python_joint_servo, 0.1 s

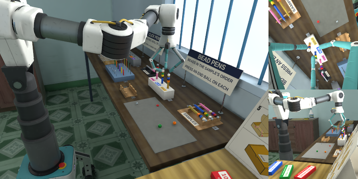R joints 79 18 -73 78 74 -99 -71, 680 -49 129, 1 0 -100, -62 78 -1, 42, tips 0 -27 167, 24 14 167, -24 14 167. Torso joints 346. Base. Camera 332 -883 506, 19 87 -46, 98 -22 0
arm.servo_j([1.377, 0.312, -1.279, 1.365, 1.291, -1.727, -1.244])
arm.gripper.move(0.042)
arm.move_thumb(0.000, -0.027, 0.167)
arm.move_index(0.024, 0.014, 0.167)
arm.move_middle(-0.024, 0.014, 0.167)
torso.move(0.346)
base.move(0.000, 0.000, 0.000)

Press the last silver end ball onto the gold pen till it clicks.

arm.servo_j([1.302, 0.435, -1.289, 1.608, 1.287, -1.721, -1.130])
arm.move_thumb(0.000, -0.027, 0.168)
arm.move_middle(-0.024, 0.013, 0.167)
